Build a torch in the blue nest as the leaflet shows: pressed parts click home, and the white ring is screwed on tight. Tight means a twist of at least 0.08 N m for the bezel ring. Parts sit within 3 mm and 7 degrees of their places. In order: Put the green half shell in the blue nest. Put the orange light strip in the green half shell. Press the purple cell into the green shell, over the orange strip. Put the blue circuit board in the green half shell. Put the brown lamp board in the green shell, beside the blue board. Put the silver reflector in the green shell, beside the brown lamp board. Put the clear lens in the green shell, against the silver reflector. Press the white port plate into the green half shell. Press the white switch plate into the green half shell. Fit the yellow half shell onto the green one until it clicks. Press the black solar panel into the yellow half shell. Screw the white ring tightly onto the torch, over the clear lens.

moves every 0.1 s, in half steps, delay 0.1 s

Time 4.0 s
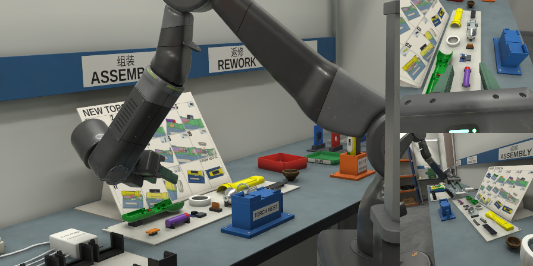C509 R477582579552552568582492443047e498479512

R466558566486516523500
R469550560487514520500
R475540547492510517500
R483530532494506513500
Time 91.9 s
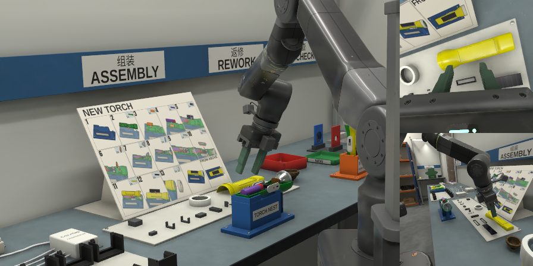C509 R529597657468594512577518561048e554486574

R509514530491484470500
R509510525491486470500
R509512530493490471500
R507516533498486475500
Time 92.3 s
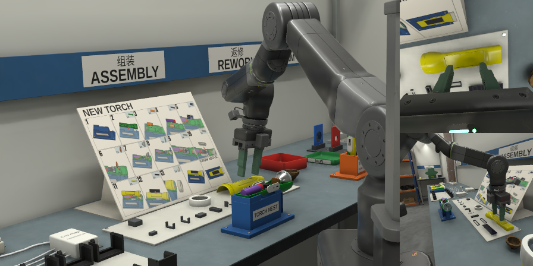C509 R531600664489599501571507570048e549500581

R504510521501452487500
R503500505501414497500
R503496498500396500500
R502498499501394502500
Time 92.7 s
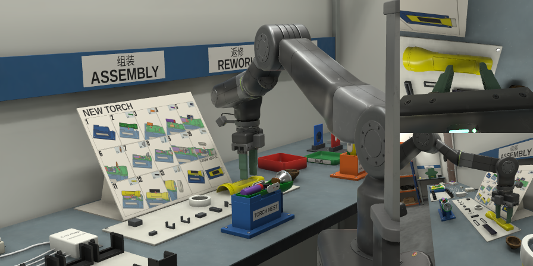C509 R532603669500600499542500591048e545510584

R499498498501394502500
R501498497500392500500
R501498497500392500500
R502498499500400500500
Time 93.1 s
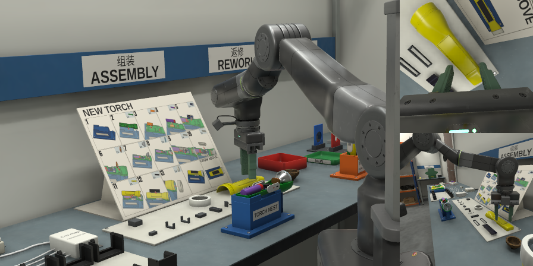C509 R532603669500600500464500593048e545510584

R502496499501438502500
R502498499500478500500
R503498498
hold
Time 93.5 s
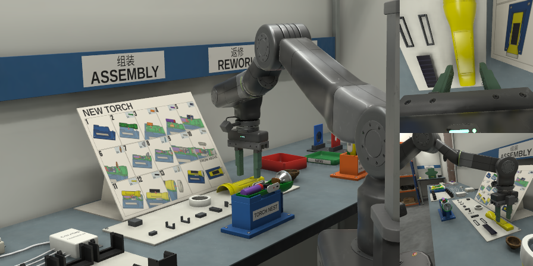C509 R532603669500600500425500566048e545510584

R501498497
R501508497
R502520496
R503522498
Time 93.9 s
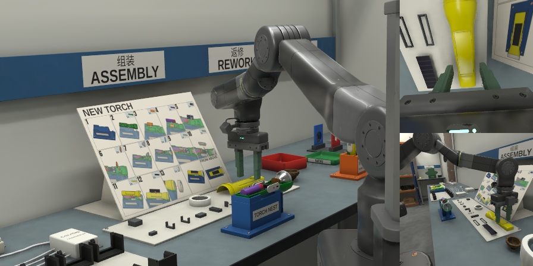C509 R532604669500600500425500566048e545510584

R503518498
R501512497
R501504497
hold
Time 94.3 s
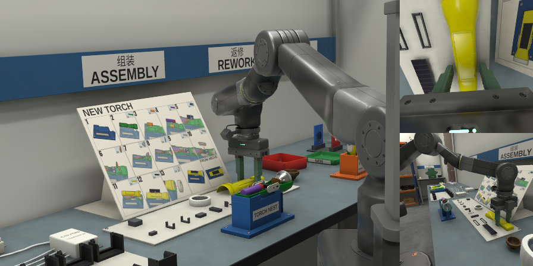C509 R532608669500600500425501566048e545513585

R502498499501500502485
hold
hold
hold
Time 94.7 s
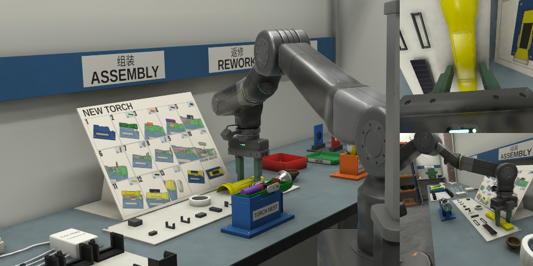C509 R532608669500600500425500566039e545513585

hold
hold
R502486496500500500496
R502474496
R502466499
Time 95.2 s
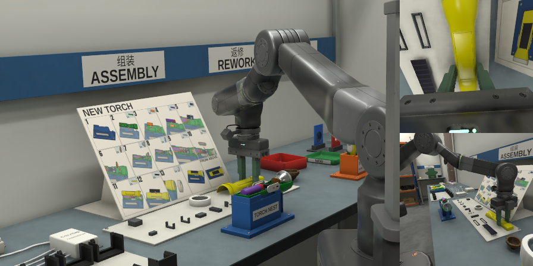C509 R532607669500600500425500566035e545512584

R502468499500492500500
R502478499500454500500
R501490497500414500500
R501498497500398500500
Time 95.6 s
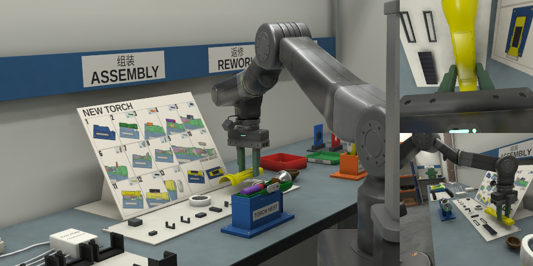C509 R532602669500600500416500555035e546509583

R502498499500394500500
R503498498500392500500
R502498496500392500500
R501496497500394500500
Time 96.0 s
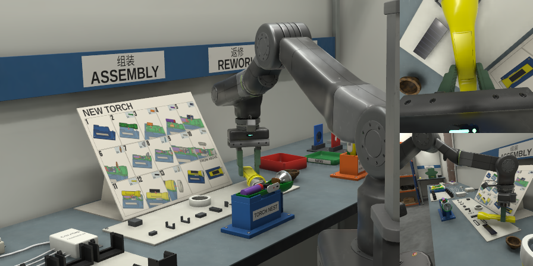C509 R532602669500600500402500479035e546509584

R502498499500394500500
R502498499500392500500
R501496494500398500500
R499492479500432500500
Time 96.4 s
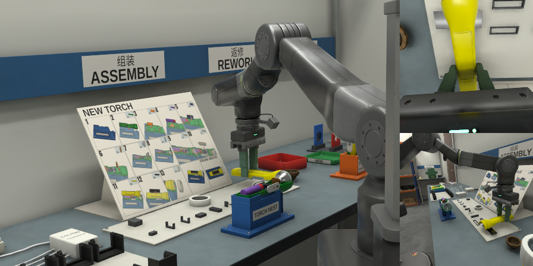C509 R532602669500600500448500415035e546509584

R497486462497466499500
R493476433494474499500
R492470408494470499500
R490466395494466499500
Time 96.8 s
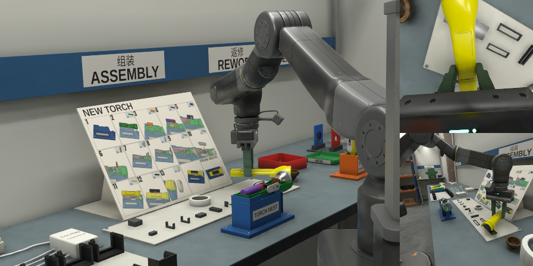C509 R531599661501600498483498401035e545500579

R491464392496462500500
R490466395497462499500
R490466398498462501500
R488466399498462501500
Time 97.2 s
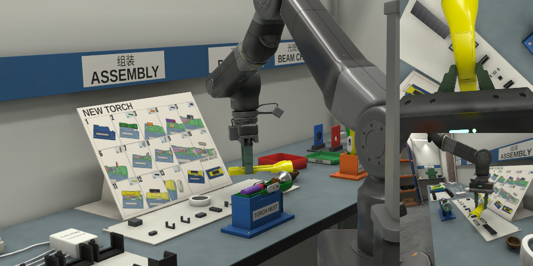C509 R529592638502600496510496401035e544481566

R491466399499462503500
R490468402501462502500
R490468405502462503500
R489470408502464503500
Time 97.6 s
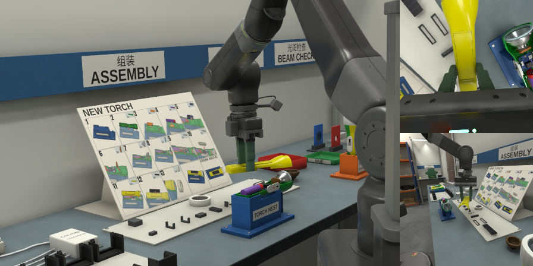C509 R526585617502600497539496408035e544466551

R491472411504464502500
R491482411504462502500
R492490413501464502500
R494496430500472500500
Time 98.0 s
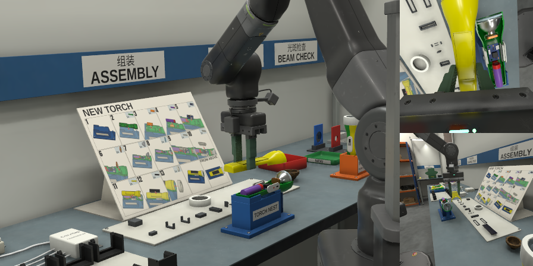C509 R524580597501600500563500422035e546455536

R496500453500480500500
R498504475
R499506491498496501500
R502504499
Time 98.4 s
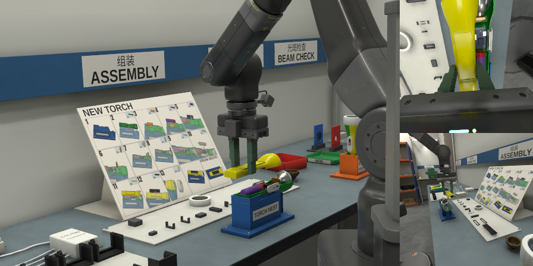C509 R522580586500600501574500433035e546452530

hold
hold
hold
R512498490
R525500480
